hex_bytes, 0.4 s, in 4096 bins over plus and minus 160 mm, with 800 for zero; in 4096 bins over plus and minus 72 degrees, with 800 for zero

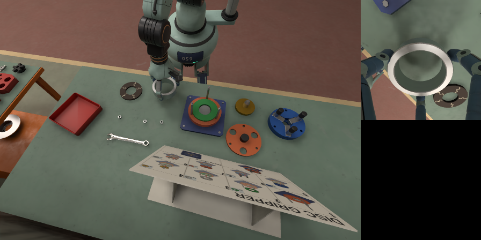R -79 558 462, 1 100 0, -95 1 -31, 96, tips 0 -56 147, 48 27 147, -49 28 146. Base. Camera 614, -2 88 48, 100 2 0

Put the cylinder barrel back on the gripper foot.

86F7A83BC8008008006E8800800800800800800800800800800800800
